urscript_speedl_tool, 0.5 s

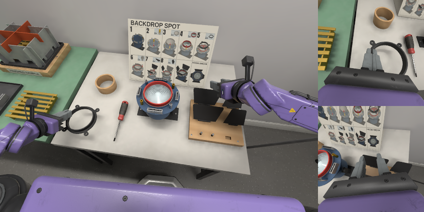R 229 451 372, -18 64 74, 97 1 23, 34. L -394 568 303, 20 65 74, 96 0 -27, 4. Base. Head 4 59. Camera 1415, 0 86 52, 100 0 0

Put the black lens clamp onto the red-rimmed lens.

speedl(in_tool([0.000, 0.000, 0.000, 0.00, 0.00, 0.00]), a=5) # right
rq_move(162) # right
speedl(in_tool([0.105, 0.081, -0.012, -0.31, 0.01, 0.26]), a=5) # left
rq_move(255) # left
set_base([0.000, 0.000, 0.000])
set_head([0.00, 0.00])
